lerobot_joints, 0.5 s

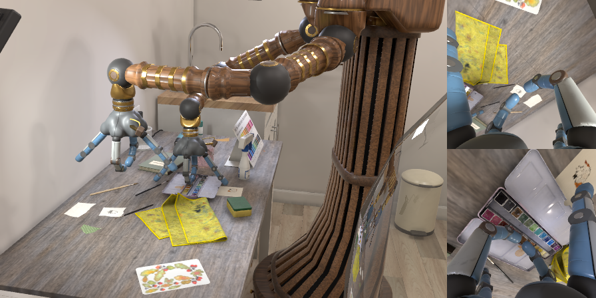R joints 19 62 -100 96 64 -75 0, 564 116 18, -2 17 -98, 17 97 17, 9, tips 0 -14 163, 135 0 167, 0 15 163, -137 0 166. L joints 63 82 -90 85 82 -89 -77, 723 498 219, 0 0 -100, 17 99 0, 20, tips 0 20 163, 146 0 157, 0 -20 163, -146 0 157. Torso joints 346. Base. Camera 417 1830 749, 1 -95 -33, -100 -2 3
{"right_j1.pos": 19.3, "right_j2.pos": 62.3, "right_j3.pos": -99.7, "right_j4.pos": 96.1, "right_j5.pos": 64.2, "right_j6.pos": -74.5, "right_j7.pos": -0.4, "right_grip.pos": 5, "right_thumb_x.pos": 0.0, "right_thumb_y.pos": -13.9, "right_thumb_z.pos": 163.3, "right_index_x.pos": 135.0, "right_index_y.pos": 0.0, "right_index_z.pos": 166.7, "right_middle_x.pos": -0.1, "right_middle_y.pos": 14.9, "right_middle_z.pos": 163.1, "right_ring_x.pos": -136.7, "right_ring_y.pos": 0.2, "right_ring_z.pos": 165.5, "left_j1.pos": 62.8, "left_j2.pos": 82.2, "left_j3.pos": -89.5, "left_j4.pos": 85.1, "left_j5.pos": 82.2, "left_j6.pos": -89.4, "left_j7.pos": -77.3, "left_grip.pos": 10, "left_thumb_x.pos": 0.0, "left_thumb_y.pos": 19.9, "left_thumb_z.pos": 163.2, "left_index_x.pos": 146.1, "left_index_y.pos": 0.0, "left_index_z.pos": 157.3, "left_middle_x.pos": 0.4, "left_middle_y.pos": -20.1, "left_middle_z.pos": 163.3, "left_ring_x.pos": -146.2, "left_ring_y.pos": 0.0, "left_ring_z.pos": 157.5, "t1.pos": 345.7, "forward.pos": 0.0, "left.pos": 0.0, "turn_left.pos": 0.0}

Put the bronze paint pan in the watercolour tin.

{"right_j1.pos": 17.8, "right_j2.pos": 62.9, "right_j3.pos": -99.2, "right_j4.pos": 94.4, "right_j5.pos": 65.1, "right_j6.pos": -75.9, "right_j7.pos": -0.7, "right_grip.pos": 3, "right_thumb_x.pos": 0.0, "right_thumb_y.pos": -13.4, "right_thumb_z.pos": 162.4, "right_index_x.pos": 140.5, "right_index_y.pos": 0.0, "right_index_z.pos": 161.8, "right_middle_x.pos": -0.1, "right_middle_y.pos": 12.3, "right_middle_z.pos": 161.2, "right_ring_x.pos": -141.0, "right_ring_y.pos": 0.2, "right_ring_z.pos": 161.7, "left_j1.pos": 62.8, "left_j2.pos": 82.2, "left_j3.pos": -89.5, "left_j4.pos": 85.1, "left_j5.pos": 82.2, "left_j6.pos": -89.4, "left_j7.pos": -77.3, "left_grip.pos": 10, "left_thumb_x.pos": 0.0, "left_thumb_y.pos": 20.0, "left_thumb_z.pos": 163.1, "left_index_x.pos": 146.1, "left_index_y.pos": 0.0, "left_index_z.pos": 157.3, "left_middle_x.pos": 0.4, "left_middle_y.pos": -20.1, "left_middle_z.pos": 163.3, "left_ring_x.pos": -145.6, "left_ring_y.pos": 0.0, "left_ring_z.pos": 157.0, "t1.pos": 345.6, "forward.pos": 0.0, "left.pos": 0.0, "turn_left.pos": 0.0}
